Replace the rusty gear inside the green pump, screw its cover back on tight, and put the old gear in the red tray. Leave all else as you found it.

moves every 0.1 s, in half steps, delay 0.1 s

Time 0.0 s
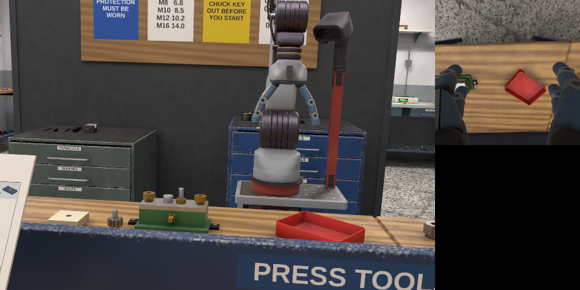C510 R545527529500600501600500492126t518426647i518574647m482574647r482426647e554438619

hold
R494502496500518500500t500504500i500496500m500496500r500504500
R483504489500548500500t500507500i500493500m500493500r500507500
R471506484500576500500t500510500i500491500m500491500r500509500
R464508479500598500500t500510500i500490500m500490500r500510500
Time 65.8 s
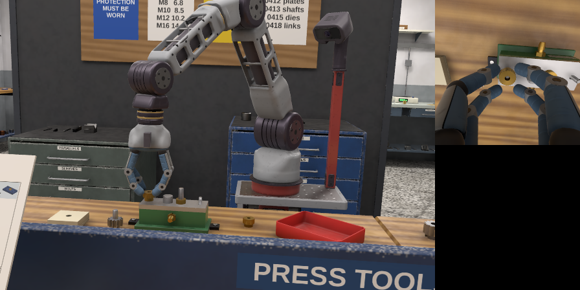C510 R465566498500600500600500491019t518483647i518518647m482516647r482484647e516455562

R500502500498616498500i500498500m500499500
R500502500498618498500t500501500i500498500m500499500r500501500
R500500500500618500500
R502500500500616500500i500499499
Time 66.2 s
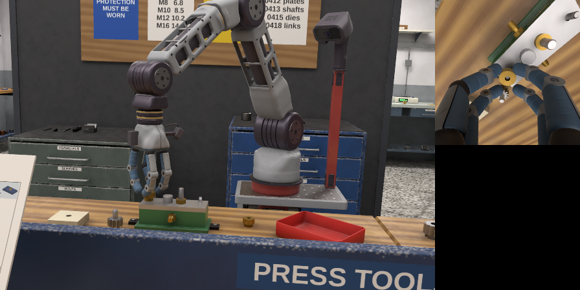C510 R465566498500600500557500418014t518485647i518515647m482515647r482485647e515456562

R500500500500616500500
R500500500500616500500
R500500500498616500500
R500498500498618500500
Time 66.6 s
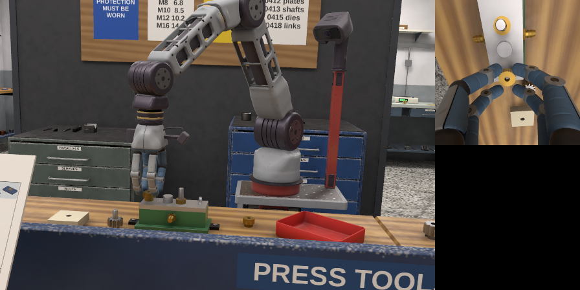C510 R465566498500600500475500403013t518485647i518514646m482515647r482486647e516456562

R500500500500618500500
R500502500500616500500
R500500500498616500500
R500500500498616500500
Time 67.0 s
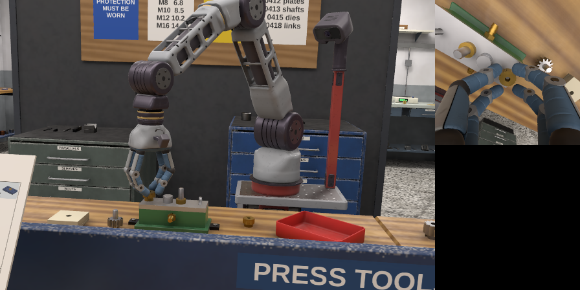C510 R465566498500600500409500458013t518485647i518514646m482515647r482486647e516456562

R500500500500616500500
R500500500500618498500
R500500500498618500500
R500500502498616500500
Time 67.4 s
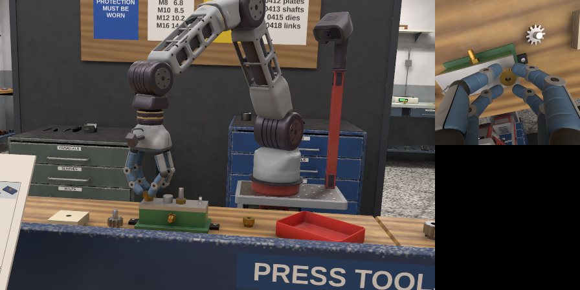C510 R465566498500600500409500542013t518485647i518514646m482515647r482486647e516456562

R500500500500616500500
R500500500500616500500
R500500500500616500500
R500500500500614500500
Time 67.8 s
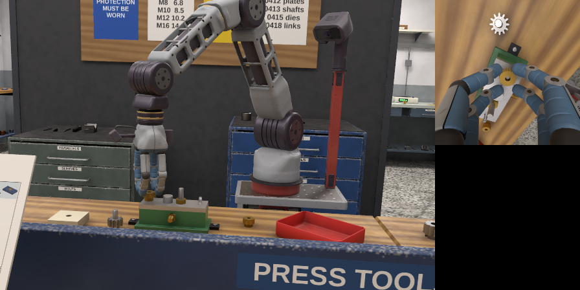C510 R465566498500600500474500596013t518485647i518514646m482515647r482486647e516456562

R500506500500596500500
R500510500498572500500
R500510500500548500500
R500508500500528500500
